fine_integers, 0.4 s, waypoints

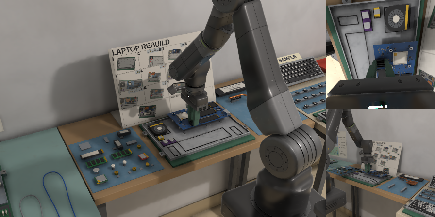R 504 23 52, 0 1 -100, 100 1 0, 22. Base. Camera -507 653 835, 76 -38 -52, -45 -89 -1
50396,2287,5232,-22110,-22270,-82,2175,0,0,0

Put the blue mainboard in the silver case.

50458,2311,4626,-22131,-22291,-82,0,22,9,-2
